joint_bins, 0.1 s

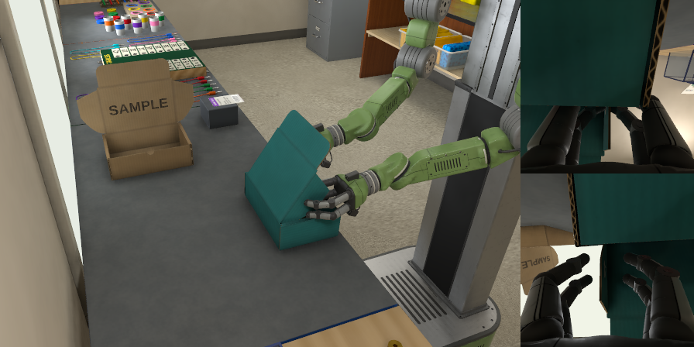R joints -27 -27 16 86 -82 -32 17, 517 -108 875, 97 -3 -23, 4 100 3, 48, tips 19 -32 146, 18 32 146, -18 32 147, -18 -32 146. L joints -25 -15 2 84 -100 -33 35, 540 113 869, 99 5 -13, -5 100 -3, 0, tips 18 7 146, 18 -4 146, -18 -7 146, -18 5 146. Torso joints 782. Base. Camera 967 891 1534, -30 -78 -55, -93 36 0

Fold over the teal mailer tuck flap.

122 116 137 136 145 122 109 97 128 128 128 128 128 128 128 128 128 128 128 128 128 128 128 128 128 128 128 1 128 128 128 128 128 128 128 128 128 128 128 128 128 128 128 128
